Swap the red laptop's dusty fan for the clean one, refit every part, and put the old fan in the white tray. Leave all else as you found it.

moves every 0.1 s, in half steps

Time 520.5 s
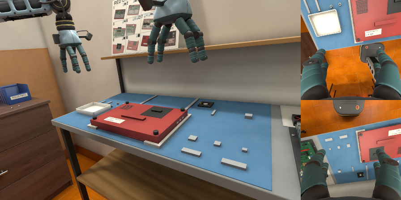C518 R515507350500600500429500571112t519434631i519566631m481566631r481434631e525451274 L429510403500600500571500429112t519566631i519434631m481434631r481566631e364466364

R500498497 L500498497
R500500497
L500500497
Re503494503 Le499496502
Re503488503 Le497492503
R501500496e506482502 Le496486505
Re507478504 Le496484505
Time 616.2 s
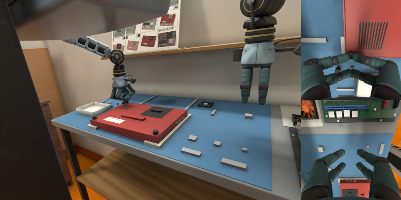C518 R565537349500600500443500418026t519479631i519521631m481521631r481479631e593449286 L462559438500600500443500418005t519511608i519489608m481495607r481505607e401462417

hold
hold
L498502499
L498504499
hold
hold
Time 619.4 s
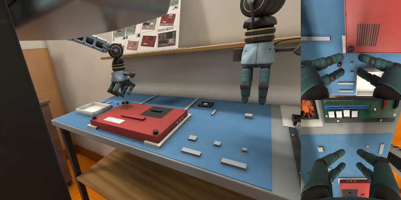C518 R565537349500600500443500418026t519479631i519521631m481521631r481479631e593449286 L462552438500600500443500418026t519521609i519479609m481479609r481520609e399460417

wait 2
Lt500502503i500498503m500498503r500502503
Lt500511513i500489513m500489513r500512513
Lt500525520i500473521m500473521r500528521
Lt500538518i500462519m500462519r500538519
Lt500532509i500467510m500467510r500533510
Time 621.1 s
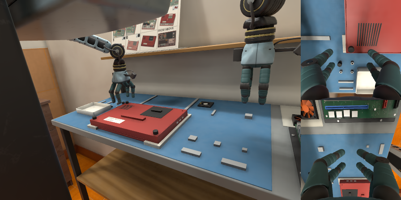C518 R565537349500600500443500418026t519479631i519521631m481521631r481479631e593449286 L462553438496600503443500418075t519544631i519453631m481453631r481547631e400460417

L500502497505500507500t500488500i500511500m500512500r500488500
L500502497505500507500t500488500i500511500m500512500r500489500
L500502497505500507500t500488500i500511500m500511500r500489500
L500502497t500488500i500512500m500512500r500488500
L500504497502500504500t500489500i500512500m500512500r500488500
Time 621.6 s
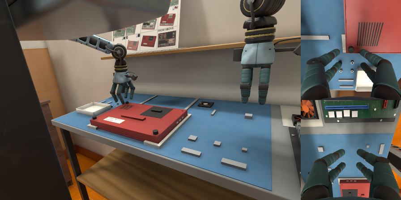C518 R565537349500600500443500418026t519479631i519521631m481521631r481479631e593449286 L462554438492600506443500418041t519526631i519469632m481470631r481531631e402461418

Lt500495500i500512500m500512500r500488500
L498504499t500496500i500506500m500506500r500494500
L498504499i500506500m500505500r500495500
L498506499t500493498i500509497m500509497r500491497
Lt500499499i500502499m500502499r500498499
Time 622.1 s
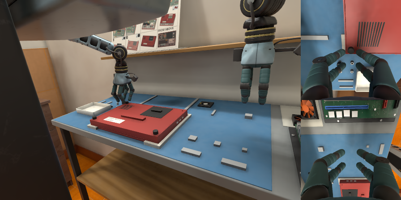C518 R565537349500600500443500418026t519479631i519521631m481521631r481479631e593449286 L462555438491599506443500418020t519518630i519481630m481482630r481518630e403461418

L500504497t500501500
L500504497i500498501m500497501r500502501
L500504497
hold
hold
hold
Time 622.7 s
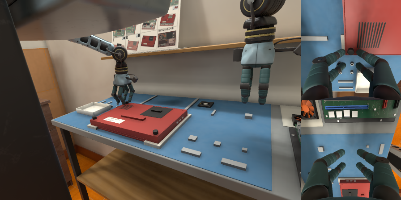C518 R565537349500600500443500418026t519479631i519521631m481521631r481479631e593449286 L462556438491599506443500418024t519520631i519480631m481480631r481520631e403462418

Lt500496500i500505500m500504500r500495500
hold
Lt500496500i500505500m500505500r500495500
Lt500496500i500505500m500504500r500495500
Lt500496500i500505500m500504500r500495500
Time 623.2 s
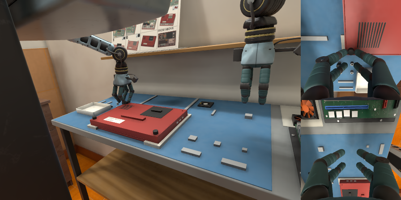C518 R565537349500600500443500418026t519479631i519521631m481521631r481479631e593449286 L462556438491599506443500418013t519515631i519485631m481485631r481514631e403462418

Lt500496500i500501500m500504500r500495500
Lt500501500m500504500r500495500
Li500500499m500504500r500495500
Lm500504500r500495500
Lm500504500r500495500
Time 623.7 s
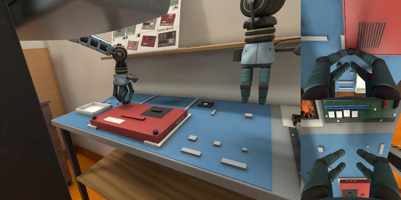C518 R565537349500600500443500418026t519479631i519521631m481521631r481479631e593449286 L462556438491599506443500418015t519516631i519485631m481491631r481507631e403462418

Lm500505500
Lt500497499i500504499m500503499r500497498
Lt500492497i500511496m500510495r500490494
Lt500488495i500518492m500516491r500483490
Lt500488495i500519491m500517490r500482490
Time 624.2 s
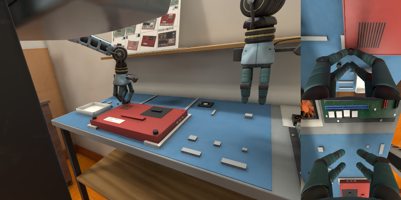C518 R565537349500600500443500418026t519479631i519521631m481521631r481479631e593449286 L462556438491599506443500418010t519513630i519487630m481493630r481504630e403462418

hold
hold
L498496499t500493498i500513495m500511495r500488494
L498494499t500496499i500508497m500506497r500493497
L498492499
L498488499
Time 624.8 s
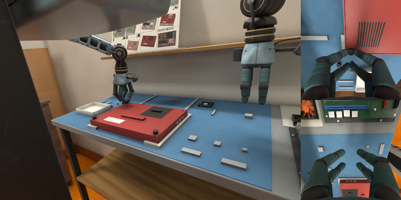C518 R565537349500600500443500418026t519479631i519521631m481521631r481479631e593449286 L462555438491599506443500418011t519514631i519487630m481493630r481505630e403462418

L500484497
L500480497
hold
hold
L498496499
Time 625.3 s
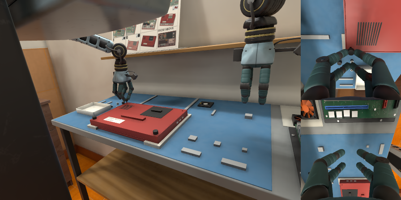C518 R565537349500600500443500418026t519479631i519521631m481521631r481479631e593449286 L462552438491599506443500418011t519514631i519487630m481493630r481505630e402461418

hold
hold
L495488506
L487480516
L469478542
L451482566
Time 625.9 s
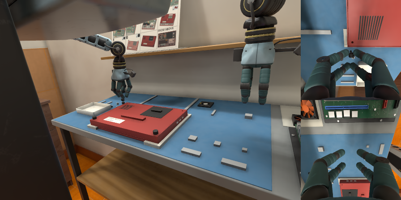C518 R565537349500600501443500418026t519479631i519521631m481521631r481479631e593449286 L460550442491599506443500418004t519511630i519491629m481493630r481505630e400460417

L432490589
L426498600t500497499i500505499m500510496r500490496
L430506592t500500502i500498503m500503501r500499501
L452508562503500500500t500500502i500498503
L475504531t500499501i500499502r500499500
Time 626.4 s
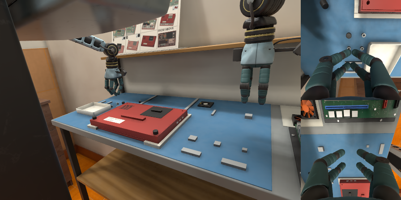C518 R565537350500600500443500418026t519479631i519521631m481521631r481479631e593449286 L448550459491599505443499418000t519509631i519493630m481492632r481506632e397459416

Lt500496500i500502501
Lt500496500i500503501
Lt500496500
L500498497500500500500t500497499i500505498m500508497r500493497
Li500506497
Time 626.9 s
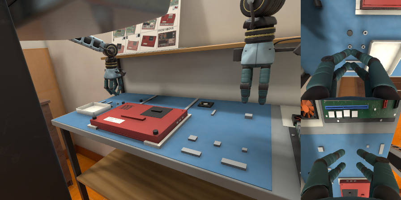C518 R565537349500600500443500418026t519479631i519521631m481521631r481479631e593449286 L447550460491599506443500418000t519507631i519493632m481493632r481506632e397459416

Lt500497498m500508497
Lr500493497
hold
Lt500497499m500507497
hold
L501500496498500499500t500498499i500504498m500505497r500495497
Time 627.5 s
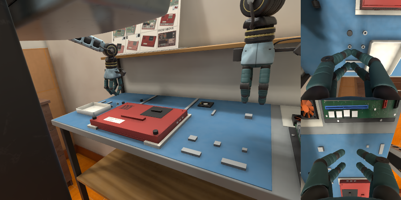C518 R565537349500600500443500418026t519479631i519521631m481521631r481479631e593449286 L447550460491599506443500418000t519507631i519494631m481494632r481506632e397459416

L506500487497500495500t500504499i500497499m500498498r500502498
L512500476495500491500t500511500i500488500m500489499r500512499
L517500467493500489500t500514501i500485501m500485500r500515500
L518500463490500487500
L519502461490500487500t500505500i500493500
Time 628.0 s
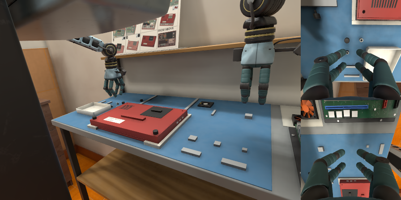C518 R565537349500600500443500418026t519479631i519521631m481521631r481479631e593449286 L449550455498600502443500418024t519521631i519481632m481480631r481520631e395459415

L519502461490500487500
L516502464490500487500m500499500r500501500
L513500472492500488500
hold
hold
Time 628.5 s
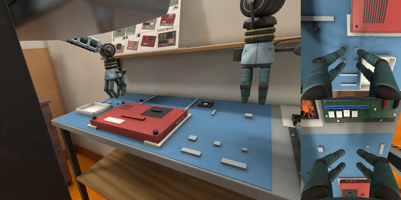C518 R565537349500600500443500418026t519479631i519521631m481521631r481479631e593449286 L452551449505600496443500418026t519521631i519479631m481479631r481521631e393460414

hold
hold
hold
L503498497497482497500
L504498498493464496500
L504498498485440493500
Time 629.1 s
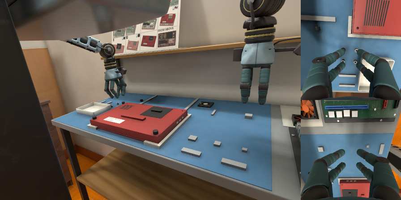C518 R565537349500600500443500418026t519479631i519521631m481521631r481479631e593449286 L453551449507600495449499414026t519521631i519479631m481479631r481521631e393460414

L506498499482422490500
L507498498479410491500
L508498499478406489500
L507500498478406489500
L508498499476406488500
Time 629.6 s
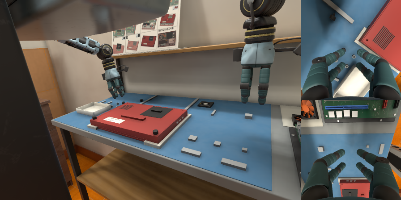C518 R565537349500600500443500418026t519479631i519521631m481521631r481479631e593449286 L455551449519597488506487401026t519521631i519479631m481479631r481521631e392461413

L508498499472406490500
L508498499467408493500e502500501
L510498500461410497500
L511500499458410497500
L513500500458412497500
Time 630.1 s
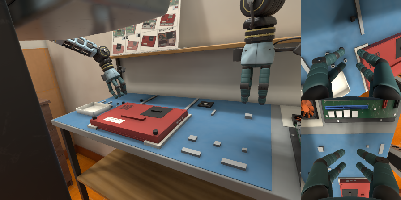C518 R565537350500600500443500418026t519479631i519521631m481521631r481479631e593449286 L457551449533593482563465431026t519521631i519479631m481479631r481521631e391461412

L513500500457412496500
L513500500457412496500
L514500501456412497500
L516500503452414499500
L517500504446418503500
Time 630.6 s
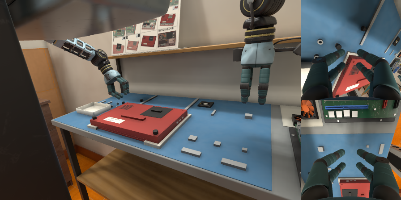C518 R565537349500600501443500418026t519479631i519521631m481521631r481479631e593449286 L460551450547586479587451493026t519521631i519479631m481479631r481521631e391463412

L521502506441422503500
L523504506439424505500
L525504507438424504500e530516514
L525504507441424503500e525512510
L528506510441426503500
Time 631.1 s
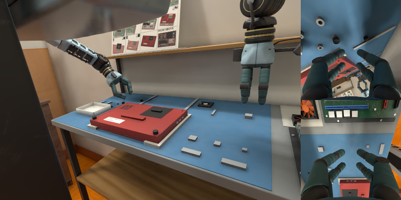C518 R565537350500600500443500418026t519479631i519521631m481521631r481479631e593449286 L465552451558577473573465558026t519521631i519479631m481479631r481521631e396466414

L534508512443430503500
L547514518448440504500
L558518524453450503500
L563520528463464504500
L558520527475476503500
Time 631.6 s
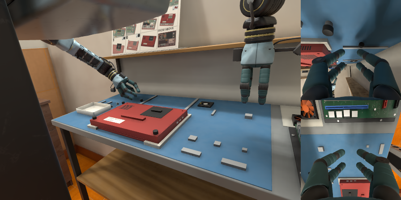C518 R565537350500600500443500418026t519479631i519521631m481521631r481479631e593449286 L475555455568568472543494590026t519521631i519479631m481479631r481521631e406472417

L551518523
L542516518
L528510513
L516504505
hold
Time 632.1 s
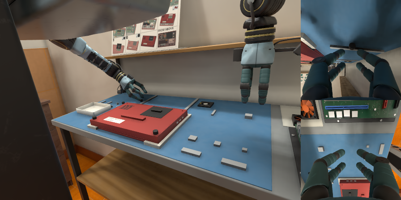C518 R565537349500600500443500418026t519479631i519521631m481521631r481479631e593449286 L483558459569567472538500592026t519521631i519479631m481479631r481521631e418477418

hold
hold
L498508499500498500500
L500516500
L500520500
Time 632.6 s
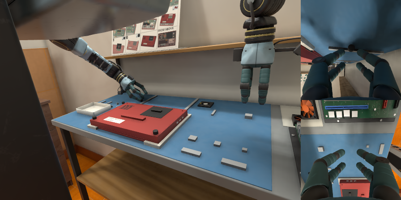C518 R565537349500600500443500418026t519479631i519521631m481521631r481479631e593449286 L483559460569567472537500593026t519521631i519479631m481479631r481521631e419478418

L501516498
hold
L500504497
hold
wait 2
Lt500495500i500505500m500506500r500494500
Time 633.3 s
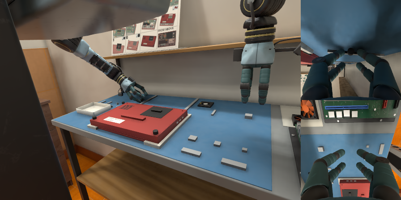C518 R565537349500600501443500418026t519479631i519521631m481521631r481479631e593449286 L483561460569567472537500593026t518521631i519479631m481479631r481521631e421480417

hold
Lt500495500i500505500m500506500
Lt500495500i500505500m500506500r500494500
Lt500495500i500505500m500506500r500494500
Lt500495500i500505500m500506500r500494500
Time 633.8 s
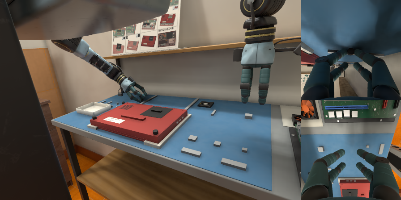C518 R565537349500600501443500418026t519479631i519521631m481521631r481479631e593449286 L483561460569567472537500593014t518514631i519484631m481487632r481513631e421480417

Lt500499500i500501500m500506500r500494500
Lt500501500m500506500r500494500
Lm500506500r500494500
Lt500494498i500508497m500506497r500495497
Lt500489496i500515494m500511493r500489493
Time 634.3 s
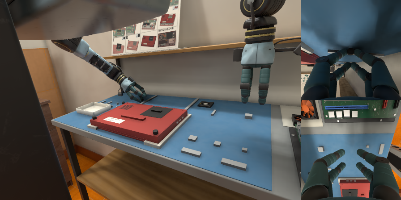C518 R565537349500600501443500418026t519479631i519521631m481521631r481479631e593449286 L483561460569567472537500593014t518514631i519484632m481493632r481507632e421480417

Lt500486494i500520491m500516490r500484490
Lt500488495
hold
Li500519492
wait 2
L500496497
L500494497
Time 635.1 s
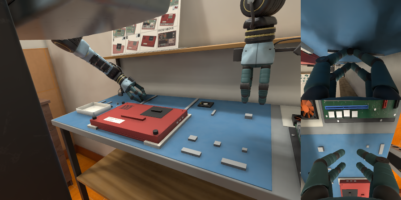C518 R565537349500600501443500418026t519479631i519521631m481521631r481479631e593449286 L483561460569567472537500593010t518512630i519486631m481495630r481506630e421480417

L500490497t500491496i500517493m500512493r500488494
L500488497t500494498i500511496m500507497r500493497
L500488497t500495499i500509497m500505498r500495498
hold
Lm500506497
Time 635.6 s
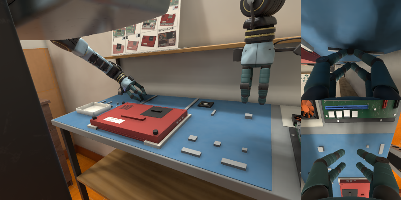C518 R565537349500600500443500418026t519479631i519521631m481521631r481479631e593449286 L484560460569567472537500593011t518512631i519485631m481494630r481506630e420479417

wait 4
L497498497
hold
hold
hold
L493488484502500501500
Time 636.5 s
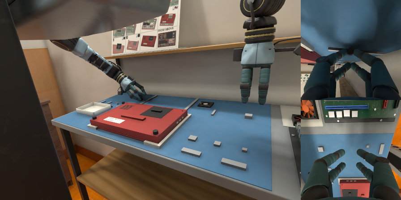C518 R565537349500600500443500418026t519479631i519521631m481521631r481479631e593449286 L483559460569567472537500593011t518512631i519485631m481494630r481506630e419479417

L484480469502500504500
L478468448507502511500
L474460430509502518500t500494497i500511496m500507497r500494497
L475456413513504526500t500492497i500512496m500509496r500492496
L477458401513504531500t500491496i500514495m500511495r500490495e431416493
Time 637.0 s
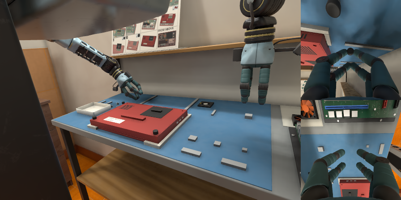C518 R565537349500600500443500418026t519479631i519521631m481521631r481479631e593449286 L479553448560576476538499592010t518512631i519485631m481494630r481506630e404468417

L481468394517506537500t500491496i500516494m500512494r500488494e449426492
L482480390517506542500t500490495i500518492m500514493r500487493e465442492
L483490388520508545500t500489495i500520491m500515492r500485492e474462491
L483494391520508545500e487484494
L481498400520506539500e493494496
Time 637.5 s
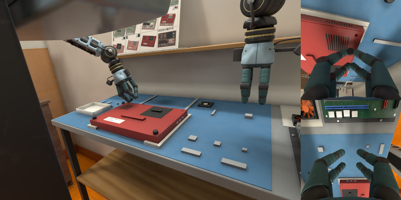C518 R565537349500600500443500418026t519479631i519521631m481521631r481479631e593449286 L474551426535593485542499591010t518511630i519486631m481495630r481506630e395456415

L479500408516504534500
L480504414513504529500
L479506421511504524500e506512502
L484512438508504519500t500491497i500517493m500512494r500488494e507516504
L489516457t500494498i500511496m500507497r500493497
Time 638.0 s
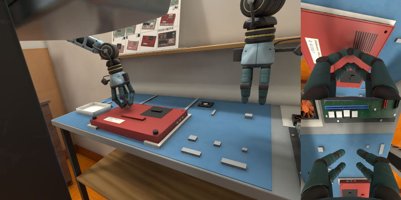C518 R565537349500600500443500418026t519479631i519521631m481521631r481479631e593449286 L470552411517598493545499589010t518512631i519486631m481494630r481506630e395458415

L493514477502502507500t500496499i500510497m500506498r500495498
hold
Lt500495498m500506497
hold
L500500497
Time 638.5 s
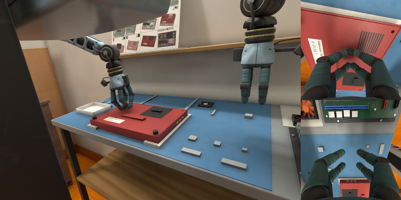C518 R565537349500600500443500418026t519479631i519521631m481521631r481479631e593449286 L469554409515599493545499589011t518512631i519486632m481494630r481506630e396459415

hold
L498502499
L498504499
L498506499
hold
L498504499
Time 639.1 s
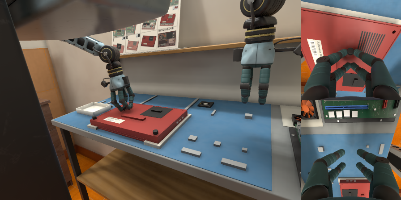C518 R565537349500600500443500418026t519479631i519521631m481521631r481479631e593449286 L469555409515599493545499589011t518512631i519486632m481494630r481506630e396459416

hold
L498502499
hold
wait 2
Lt500497499i500505498m500503499r500497499
Lt500501500i500501500m500500501r500499500
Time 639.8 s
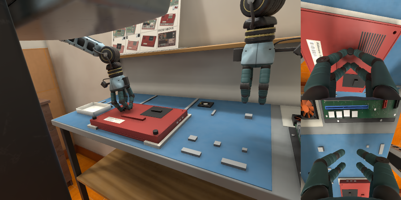C518 R565537349500600500443500418026t519479631i519521631m481521631r481479631e593449286 L469555409515599493545499589011t518513631i519485632m481494631r481506630e397459416

Lt500502500i500498500m500498500r500502500
Lt500504500i500496500m500496500r500504500
Lt500508500i500491500m500488500r500512500
Li500494499r500512500
Lt500503500i500498499m500491500
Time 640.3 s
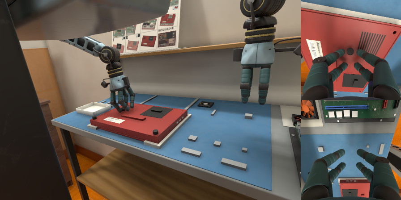C518 R565537349500600500443500418026t519479631i519521631m481521631r481479631e593449286 L469555409515599493545499589027t518521631i519478631m481483631r481517631e397459416

Lr500505500
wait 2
Lm500499500
hold
L498498499497500497500
L496494499495500491500
L493492499491500482500
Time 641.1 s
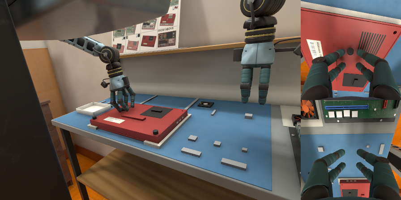C518 R565537349500600500443500418026t519479631i519521631m481521631r481479631e593449286 L469555409516598492546500589025t518521631i519479631m481479631r481520631e396459415

L493490499484498472500
L492490501481500464500
L492490501480500458500
L490492502479500457500
L491494505479498457500
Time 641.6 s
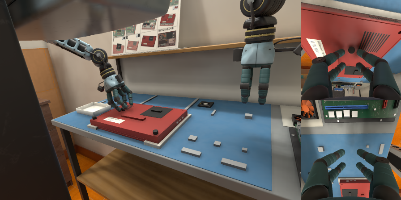C518 R565537349500600501443500418026t519479631i519521631m481521631r481479631e593449286 L468553409538590479546501589025t518520631i519479631m481479631r481520631e386459409

L492496506480498455500
L489498507481498456500
L491498505482498459500
L492498506483498463500
L495500503487500469500
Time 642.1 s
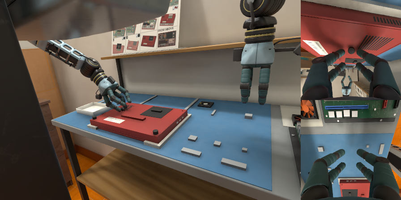C518 R565537349500600501443500418026t519479631i519521631m481521631r481479631e593449286 L467553410560573469545501589025t518520631i519479631m481479631r481520631e382460405

L497500503490500474500
L497500500493500484500
hold
hold
hold
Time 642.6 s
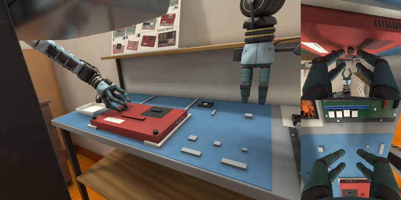C518 R565537350500600500443500418026t519479631i519521631m481521631r481479631e593449286 L466553410570562464545500589025t518520631i519479631m481479631r481520631e382462405

hold
L500500497501500498500
L500502497
hold
L500502497
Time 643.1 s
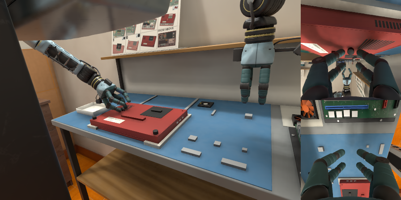C518 R565537349500600500443500418026t519479631i519521631m481521631r481479631e593449286 L466553410570562465545500589025t518520631i519479631m481479631r481520631e382462405

hold
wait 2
Lt500495500i500505500m500505500r500496500
hold
Lt500495500m500505500r500496500
Lt500495500i500505500m500505500r500496500
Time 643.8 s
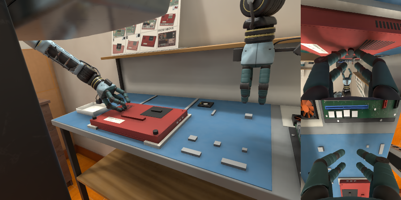C518 R565537349500600500443500418026t519479631i519521631m481521631r481479631e593449286 L466553410570562465545500589016t518515631i519483631m481484631r481517631e382462405

Lt500495500i500505500m500505500r500496500
Lt500495500i500505500m500505500r500496500
Lt500500499i500499500m500505500r500496501
Lt500501499m500505500r500496500
Li500500499m500505500r500495500
